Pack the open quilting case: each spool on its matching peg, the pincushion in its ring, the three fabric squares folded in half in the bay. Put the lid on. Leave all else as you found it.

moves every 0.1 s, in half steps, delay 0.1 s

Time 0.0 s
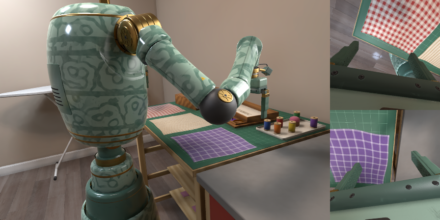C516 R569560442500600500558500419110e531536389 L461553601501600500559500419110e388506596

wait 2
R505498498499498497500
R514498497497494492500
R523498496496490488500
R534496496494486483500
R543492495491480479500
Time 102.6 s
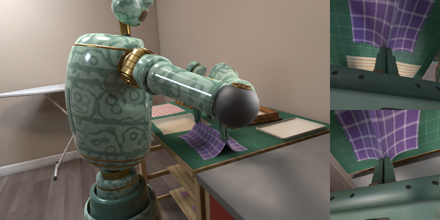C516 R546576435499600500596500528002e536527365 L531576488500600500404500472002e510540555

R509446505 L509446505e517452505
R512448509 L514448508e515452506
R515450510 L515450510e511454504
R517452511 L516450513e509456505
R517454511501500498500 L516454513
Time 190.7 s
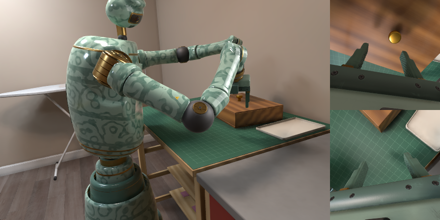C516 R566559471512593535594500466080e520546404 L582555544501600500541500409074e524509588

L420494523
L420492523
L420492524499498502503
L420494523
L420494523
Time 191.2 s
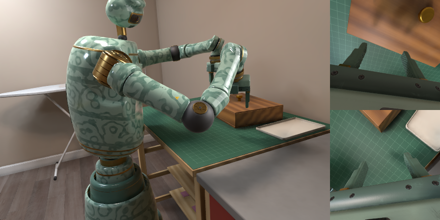C516 R566559471512593535594500466080e520546404 L561553550501600500542499409077e513507605

L420492523
L422492523
L427494521
L434494520499500502503
L444496517
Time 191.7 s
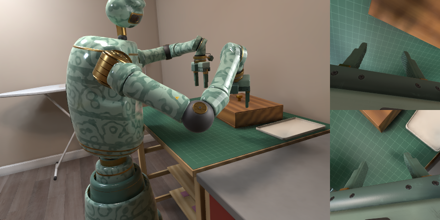C516 R566559471512593535594500466080e520546404 L543552556501600499542499409080e502505616

L454496512
L467496508
L478498507
L489498502
hold
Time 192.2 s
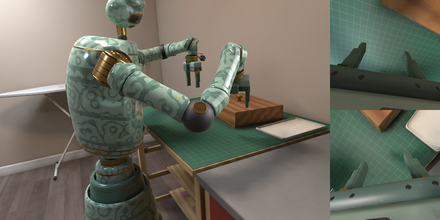C516 R566559471512593535594500466080e520546404 L535551558500600499542499409080e497504620

hold
hold
hold
hold
hold
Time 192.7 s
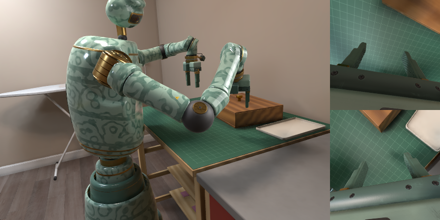C516 R566559471512593535594500466080e520546404 L535551558500600499542499409080e497504620

hold
hold
hold
hold
hold
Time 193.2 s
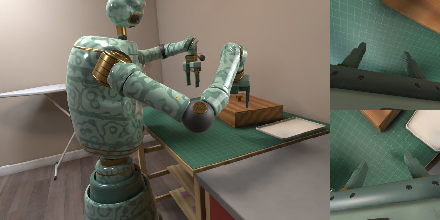C516 R566559471512593535594500466080e520546404 L535551558500600499542499409080e497504620

done
